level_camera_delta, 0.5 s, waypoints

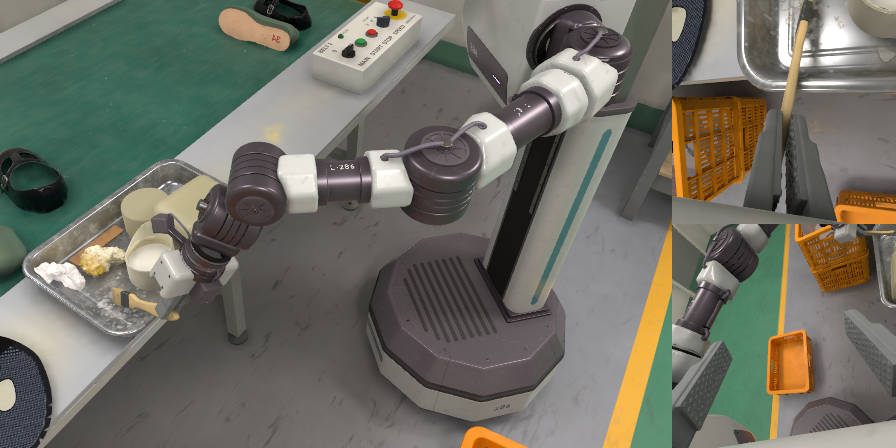R 117 426 954, -10 53 -84, -91 29 29, 104. L -227 774 556, -51 86 -7, 66 44 61, 6. Camera 842, 3 72 70, 100 -4 0

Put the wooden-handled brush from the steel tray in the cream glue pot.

R500500500500500500500 L502404511478523495495
